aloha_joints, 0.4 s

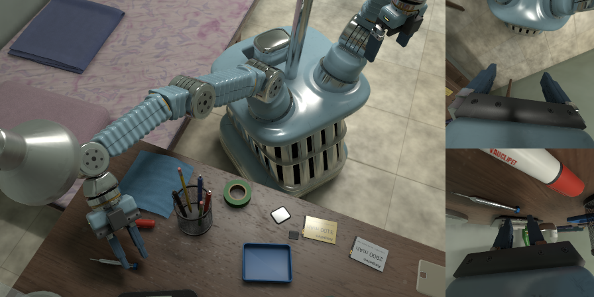R joints 68 34 8 28 32 79 -75, 434 -770 43, 77 -1 -64, -9 99 -11, 32. L joints -66 19 -15 66 -8 111 50, 312 -26 176, 0 0 -100, 0 100 0, 94. Torso joints 233. Camera 754 -735 878, -47 26 -84, 50 87 0
[-1.160, 0.330, -0.253, 1.154, -0.140, 1.943, 0.876, 1.00, 1.184, 0.587, 0.138, 0.482, 0.560, 1.380, -1.307, 0.34, 0.233]

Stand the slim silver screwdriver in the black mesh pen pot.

[-1.161, 0.329, -0.253, 1.154, -0.140, 1.943, 0.876, 1.00, 1.166, 0.621, 0.138, 0.484, 0.555, 1.343, -1.319, 0.34, 0.233]
